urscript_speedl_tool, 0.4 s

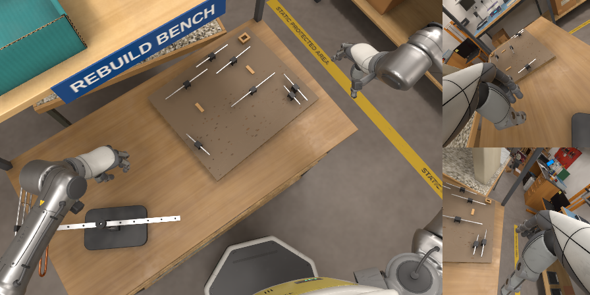R 351 823 474, 0 100 0, -23 0 97, 104, tips 9 -10 133, 25 112 135, 7 113 135, -11 113 131. L -294 911 215, 1 100 0, -73 1 -68, 25, tips 15 -30 134, 26 -71 136, 6 -72 136, -11 -43 71. Base. Camera 1098, 0 95 30, 100 0 0

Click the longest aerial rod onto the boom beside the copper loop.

speedl(in_tool([-0.001, 0.000, 0.000, 0.00, 0.00, 0.00]), a=5) # right
rq_move(0) # right
set_thumb([0.000, 0.000, 0.000]) # right
set_index([0.000, 0.000, 0.000]) # right
set_middle([0.000, 0.000, 0.000]) # right
set_ring([0.000, 0.000, 0.000]) # right
speedl(in_tool([0.022, -0.234, 0.045, 0.00, -0.02, -0.68]), a=5) # left
rq_move(192) # left
set_thumb([0.000, 0.000, 0.000]) # left
set_index([0.000, 0.000, 0.000]) # left
set_middle([0.000, 0.000, 0.000]) # left
set_ring([0.000, 0.000, 0.000]) # left
set_base([0.000, 0.000, 0.000])
